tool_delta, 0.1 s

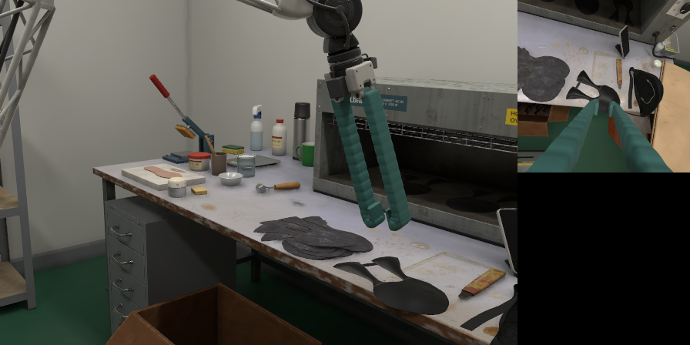R 261 321 1011, 31 95 2, 61 -18 -78, 34. Camera 1244, 0 23 97, 100 -2 0

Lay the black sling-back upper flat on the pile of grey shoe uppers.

R501536532504503518500
